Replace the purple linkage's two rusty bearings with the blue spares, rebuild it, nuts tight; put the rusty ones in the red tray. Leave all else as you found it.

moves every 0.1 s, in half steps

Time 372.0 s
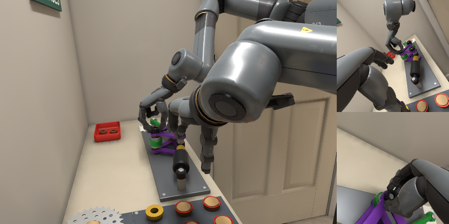C517 R484570435501600500401501514020t516525623i525562624m506562624r487540561e543471500 L507550362487594531536534413096t517513622i529394623m506392624r487460567e600513288

Rr500500497
hold
Rr500501498
R500500500500510500500
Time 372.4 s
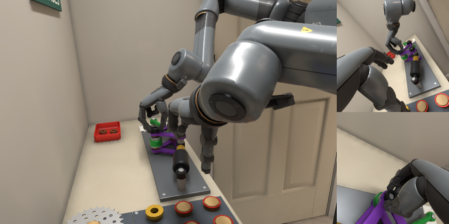C517 R484570435501600500401501515020t516525623i525562624m506562624r487541558e543471500 L507550362487594531536534413096t517513622i529394623m506392624r487460567e600513288

R500500500500522500500
R499500502500530500500t503523493r500501499
R499500502500532500500
R499500502500532500500t504526491i499488495m500487494r500501499
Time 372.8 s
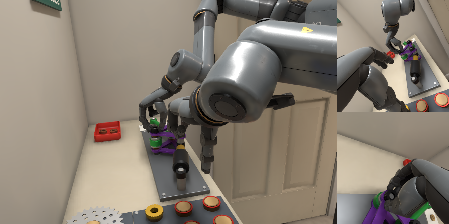C517 R484570435501600500407501536020t515525623i525561624m506563624r487542557e541472496 L507550362487594531536534413096t517513622i529394623m506392624r487460567e600513288

R501500503500532500500t505529490i499486495m500485493r500501499
R501500503500522500500t507532488i499485494m500484492
R502500501500510500500t508533487m500483492
hold
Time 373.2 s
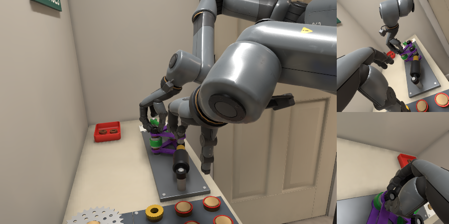C517 R483570435500600500412501548019t514526623i525561624m506563624r486543556e539473493 L507550362487594531536534413096t517513622i529394623m506392624r487460567e600513288

Rt508532488
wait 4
R501500503
R501500503500504500500
R501500503500514500500
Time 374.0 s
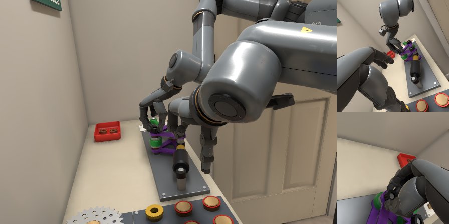C517 R483570435500600500413501549020t515526623i525561624m506563624r486543556e539473493 L507550362487594531536534413096t517513622i529394623m506392624r487460567e600513288

R501500503500524500500
R501500503500528500500
R501500503500528500500t509532488e490498473
R501500503501528498500
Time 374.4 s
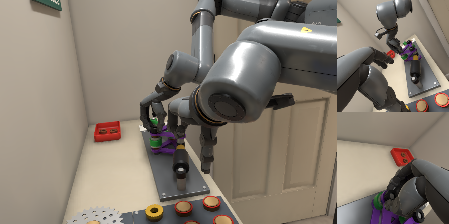C517 R483570435500600499424501564019t514526623i525561624m506563624r486543556e537473489 L507550362487594531536534413096t517513622i529394623m506392624r487460567e600513288

R501500503501526498500
R503500503500516500500
hold
L502498501
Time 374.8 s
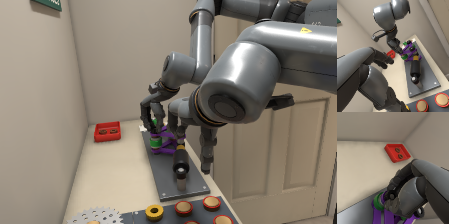C517 R483570435501600499431501573019t515526623i525561624m506563624r486543556e536474487 L507550362487594531536534413096t517513622i529394623m506392624r487460567e600513288

hold
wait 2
Rt509533487i499486495
hold
hold
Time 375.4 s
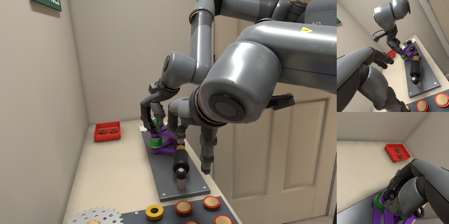C517 R483570435501600499431501573019t516526623i525561624m506563624r486543556e536474487 L507550362487594531536534413096t517513622i529394623m506392624r487460567e600513288

R502500501500508500500
R501500503500516500500
R503500503500520500500
R503500503500522500500
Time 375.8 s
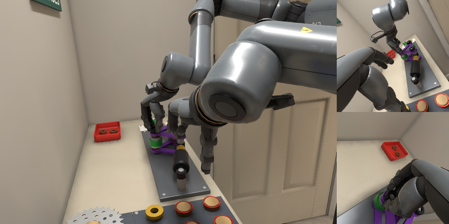C517 R483570435500600500438501578019t515526623i525560624m506563625r486543556e536474485 L507550362487594531536534413096t517513622i529394623m506392624r487460567e600513288

R503500503500516500500
hold
Ri499488495m500481491
hold
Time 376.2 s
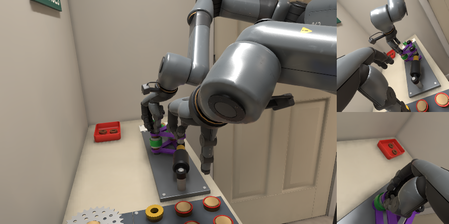C517 R483570435500600500443500582018t518527623i525559624m506563625r486543556e535475484 L507550361487594531536534413096t517513622i529394623m506392624r487460567e600513288

R506500502501502498500
hold
Rt502530488
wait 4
Rt501530488i499489496m500481490
hold
R508498503500508500500
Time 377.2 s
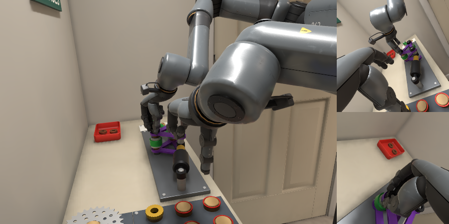C517 R483570435501600500443500582017t520528623i525559624m506563624r486543556e535475484 L507550362487594531536534413096t517513622i529394623m506392624r487460567e600513288

R505498504500520500500t500530489
R505498504500522500500
R508498503500514500500
hold
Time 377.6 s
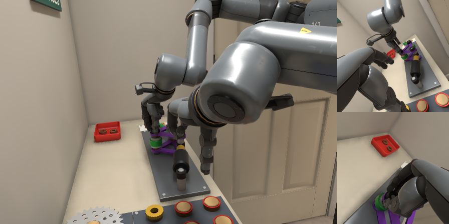C517 R482570435500600500454500589017t518528623i525558623m506564624r486543556e534476482 L507550361487594531536534413096t517513622i529394623m506392624r487460567e600513288

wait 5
Rt502530488i499491496m500479490
hold
hold
hold
R504498501500500500500
hold
hold
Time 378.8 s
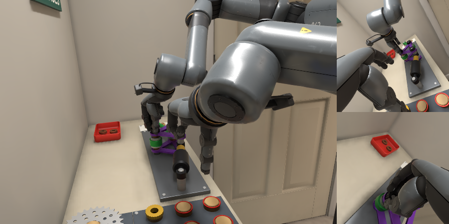C517 R482570435500600500454500589017t517528623i525558623m506564625r486543556e534476481 L507550362487594531536534413096t517513622i529394623m506392624r487460567e600513288

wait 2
R502498501
hold
Ri500493498
hold
Rt501519494i500496498m500487494
Rt500503499i500499499m500497499
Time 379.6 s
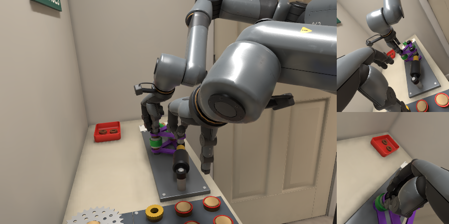C517 R482570435500600500454500589018t516527623i525558623m506565625r486543556e534477481 L507550362487594531536534413096t517513622i529394623m506392624r487460567e600513288

Rt500499500i500501500m500501500
Rt500499500i500501500m500501500
Rt500499500i500502500m500501500
Rt500498500i500502500m500502500
Rt500494500i501510501m500507500r500499503
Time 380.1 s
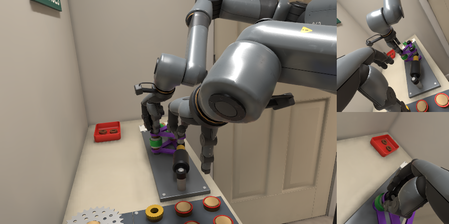C517 R483570435500600500454500589023t517524623i525561623m506567625r486543556e534477481 L507550362487594531536534413096t517513622i529394623m506392624r487460567e600513288

Rt500488500i502519501m500512500r500499505
Rt500486500i502521501m500515500r500499505
Rt500489500i501515500m500512499r500499506
Rr500499505
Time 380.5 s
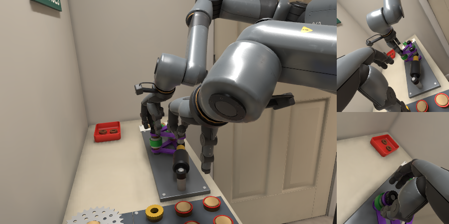C517 R483570435500600500454500589056t516511623i527583625m506583625r487541562e534477481 L507550362487594531536534413096t517513622i529394623m506392624r487460567e600513288

Ri500502500m500502500r500499504
hold
hold
R502496501
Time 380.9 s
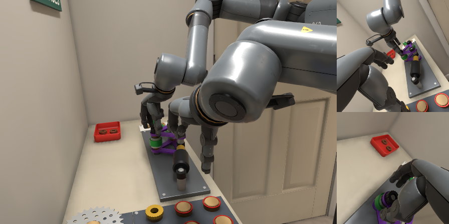C517 R483570435500600500454500589060t516508623i527585625m506585625r487540566e534477481 L507550362487594531536534413096t517513622i529394623m506392624r487460567e600513288

R504488501
R504470508500486500500
R501438522500450500500
R496420532500424500500
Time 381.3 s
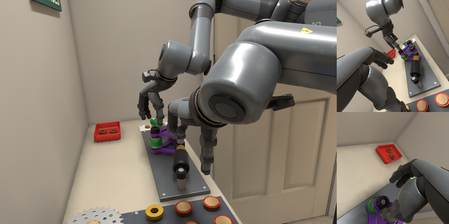C517 R482560438500600500434500575060t516508623i527585625m506585625r487540566e537472488 L507550361487594532536534413096t517513622i529394623m506392624r487460567e600513288

R497430535500420500500e562458592
R496446532498422499500e566472587
R495452528499422497500e569486584
R493452527500426500500e568496575
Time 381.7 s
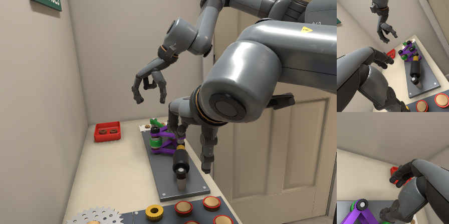C517 R481548445501600500403501524060t516508623i527585625m506585625r487540566e552465508 L507550362487594531536534413096t517513622i529394623m506392624r487460567e600513288

R493454527500430500500e562500561
R496460526500438500500e554500547
R498470518499454502500e539500530
R498480512499470502500
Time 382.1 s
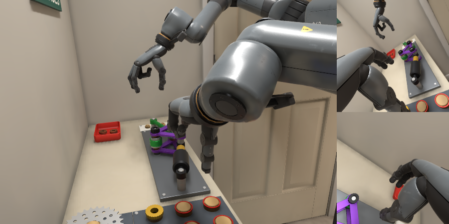C517 R480540450500600500401500483060t516508623i527585625m506585625r487540566e563465519 L507550362487594531536534413096t517513622i529394623m506392624r487460567e600513288

R498490506500484500500
hold
hold
hold
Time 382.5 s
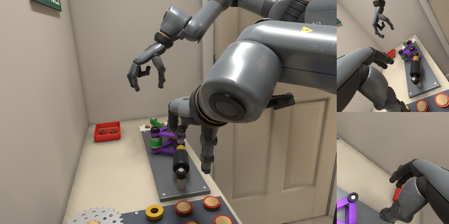C517 R480539450500600500402500479060t516508623i527585625m506585625r487540566e565465520 L507550362487594531536534413096t517513622i529394623m506392624r487460567e600513288

hold
hold
hold
hold
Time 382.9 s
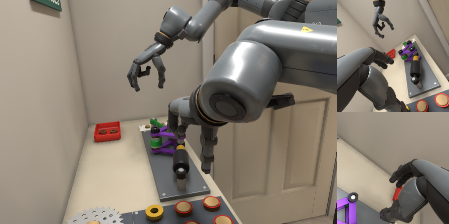C517 R480539450500600500402500479060t516508623i527585625m506585625r487540566e565465520 L507550362487594531536534413096t517513622i529394623m506392624r487460567e600513288

hold
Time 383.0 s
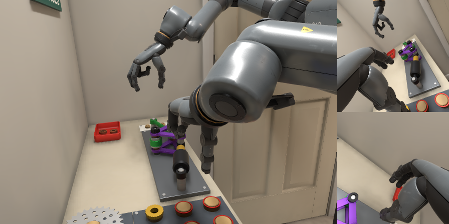C517 R480539450500600500402500479060t516508623i527585625m506585625r487540566e565465520 L507550362487594531536534413096t517513622i529394623m506392624r487460567e600513288

hold
hold
hold
hold
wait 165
done
